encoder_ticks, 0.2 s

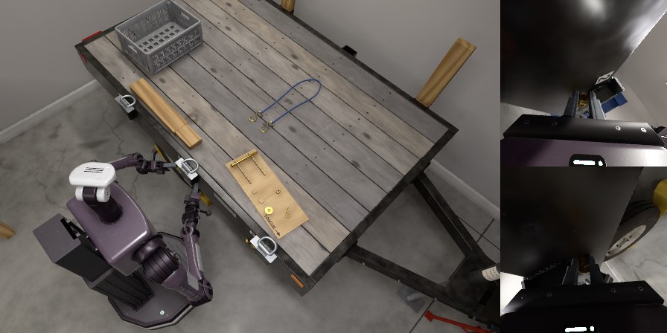R joints 8 25 -64 99 12 -13 129, 437 109 638, 66 69 -31, -43 1 -90, 18. L joints 1 39 -20 53 -47 81 64, 441 284 633, 59 -72 36, -51 1 86, 18. Torso joints 553. Base. Camera 80 -594 2246, 36 33 -88, 73 -68 4
2138,2333,1317,3177,2188,1903,3514,18,2054,2488,1818,2655,1517,2968,2774,18,553,0,0,2048

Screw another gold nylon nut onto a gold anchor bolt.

2144,2335,1329,3186,2150,1877,3550,0,2096,2495,1744,2609,1564,3042,2760,0,553,0,0,2048
